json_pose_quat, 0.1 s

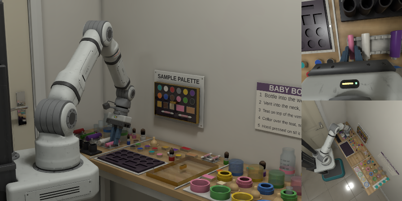R 423 345 24, -32 -10 -94, -29 96 0, 16. Base. Camera -371 -1378 613, 48 85 -21, 87 -50 0
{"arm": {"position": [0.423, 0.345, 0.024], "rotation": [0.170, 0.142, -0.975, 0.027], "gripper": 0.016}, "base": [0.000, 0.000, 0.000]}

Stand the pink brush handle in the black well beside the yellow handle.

{"arm": {"position": [0.422, 0.345, 0.032], "rotation": [0.166, 0.142, -0.975, 0.028], "gripper": 0.000}}
